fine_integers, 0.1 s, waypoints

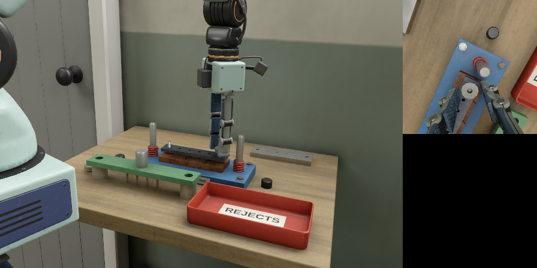R 481 -58 84, 0 -1 -100, -52 -85 0, 39. Base. Camera -135 -499 355, 74 59 -31, 63 -77 3
48061,-5824,8442,30203,-8467,100,3900,0,0,0

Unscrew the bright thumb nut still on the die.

48179,-5779,8475,27313,-15397,79,3904,-34,-5,-2
